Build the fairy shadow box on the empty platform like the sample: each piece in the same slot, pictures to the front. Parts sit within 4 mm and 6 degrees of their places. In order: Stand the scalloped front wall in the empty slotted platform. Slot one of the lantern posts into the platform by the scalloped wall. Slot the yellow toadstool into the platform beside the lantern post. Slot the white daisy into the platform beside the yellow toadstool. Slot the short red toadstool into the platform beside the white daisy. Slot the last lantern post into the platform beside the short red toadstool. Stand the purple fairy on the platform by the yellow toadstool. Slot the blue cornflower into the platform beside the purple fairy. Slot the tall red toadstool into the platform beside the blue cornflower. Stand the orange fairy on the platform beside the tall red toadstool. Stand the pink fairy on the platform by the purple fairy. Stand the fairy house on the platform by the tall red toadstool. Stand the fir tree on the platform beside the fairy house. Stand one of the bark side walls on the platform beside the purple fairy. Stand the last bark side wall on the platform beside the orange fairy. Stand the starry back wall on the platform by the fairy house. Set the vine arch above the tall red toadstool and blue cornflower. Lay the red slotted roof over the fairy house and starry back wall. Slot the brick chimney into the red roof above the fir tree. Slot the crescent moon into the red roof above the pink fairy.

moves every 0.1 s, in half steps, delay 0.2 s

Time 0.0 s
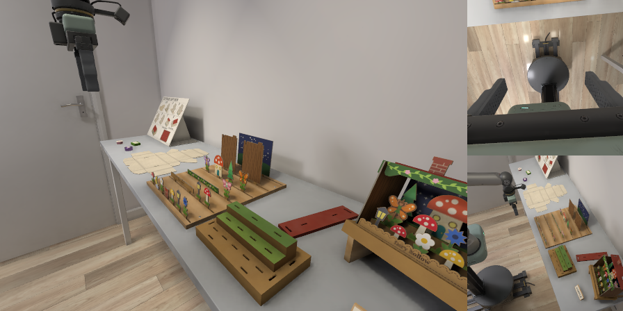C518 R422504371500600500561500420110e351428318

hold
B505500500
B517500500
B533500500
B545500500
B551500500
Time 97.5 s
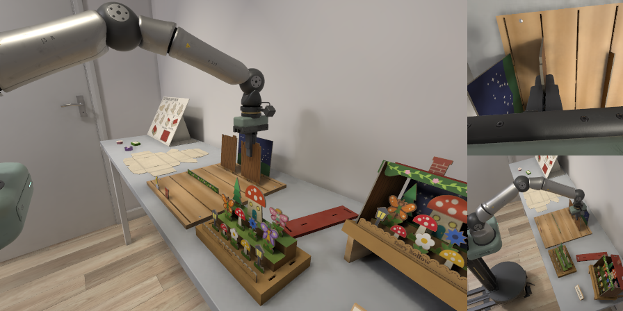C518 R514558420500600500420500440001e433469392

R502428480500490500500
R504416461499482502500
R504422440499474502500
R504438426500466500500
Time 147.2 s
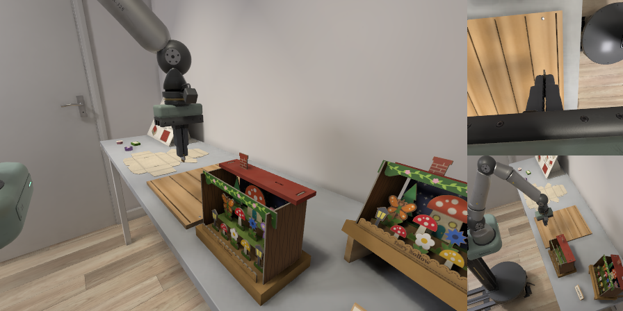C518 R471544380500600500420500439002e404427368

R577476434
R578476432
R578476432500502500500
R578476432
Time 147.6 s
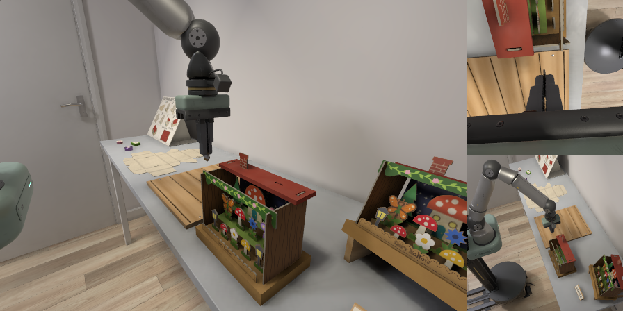C518 R488539364500600500420500439002e414430364

R578474432
R578476432
R578482432
R569498440
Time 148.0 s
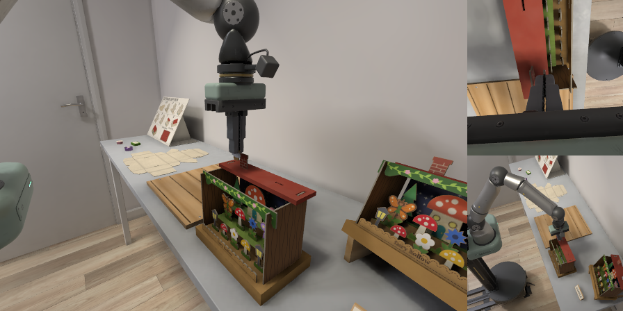C518 R506533349500600500420500440002e426436358

R552522454
R532534472
R514532490
R503522499
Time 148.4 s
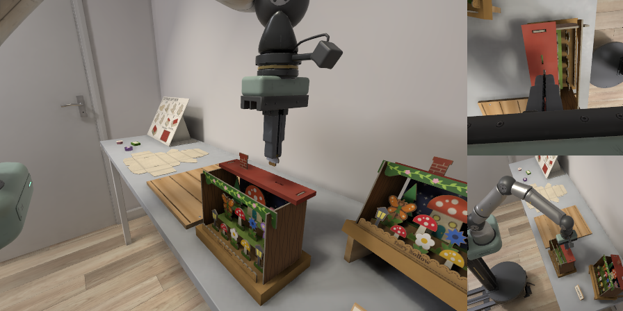C518 R519534337499600500420499440002e437445354

R500512500
hold
hold
hold
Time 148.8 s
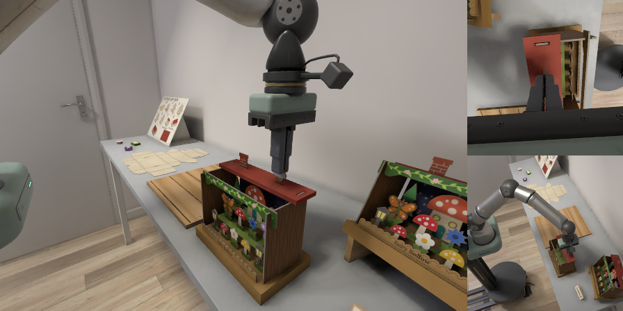C518 R520539336500600500420500440002e438446354

R500504500
R500508500
R500512500500498500500e504506508
R500512500
R499512502
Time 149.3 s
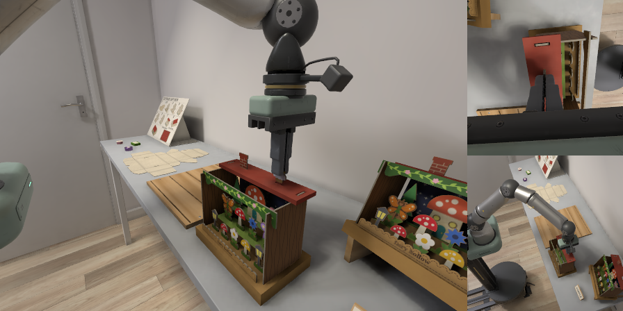C518 R520540336500600500420500440002e439447354

R500510500
hold
hold
R500502500500500500511
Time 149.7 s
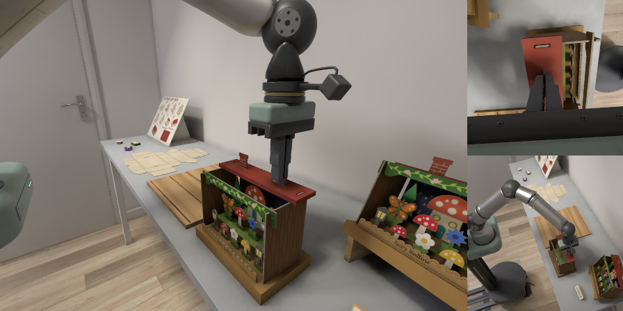C518 R520542336500600500420500439002e439447355

hold
hold
hold
R500496500
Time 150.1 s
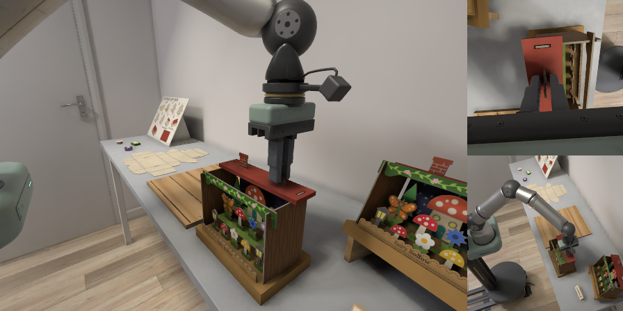C518 R520542336500600500420500439013e439447355

R500476500
R498450499
R490426505
R477416512
R455424524
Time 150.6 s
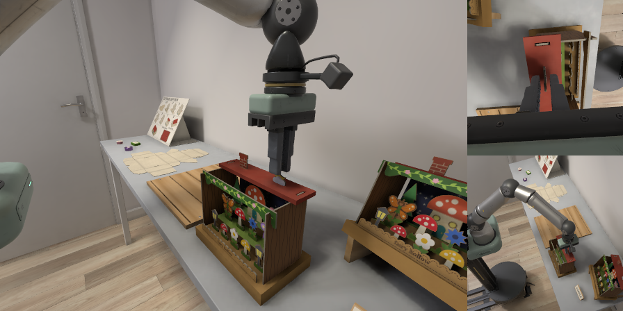C518 R520535336500600500420500439013e436443354

R435438534500500500540
R425448539500500500540
R425456539499500502540
R433464533499500502540
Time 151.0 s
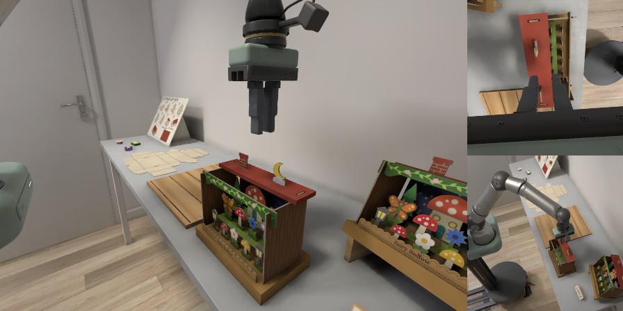C518 R508519342501600500420501439049e420431356

R445470529499500502540
R460478521501500503517
R474486515
R487494507500500500500
